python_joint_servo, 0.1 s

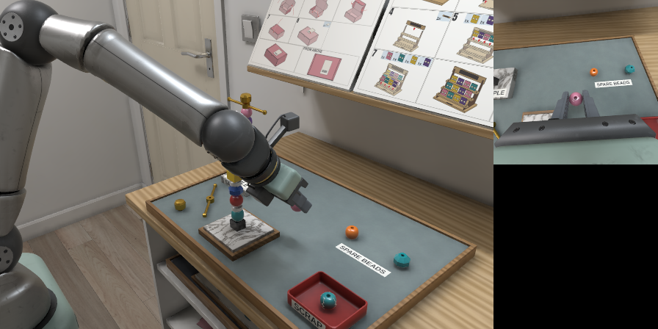R joints -10 23 -64 110 70 52 -90, 511 -298 111, 64 -1 -77, -1 -100 0, 26. Torso joints 375. Camera 30 -779 525, 54 71 -44, 78 -62 -4
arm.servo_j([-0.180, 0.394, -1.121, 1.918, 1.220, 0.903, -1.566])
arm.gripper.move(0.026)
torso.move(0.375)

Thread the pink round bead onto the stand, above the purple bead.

arm.servo_j([-0.304, 0.278, -1.227, 1.905, 1.058, 0.907, -1.434])
arm.gripper.move(0.000)
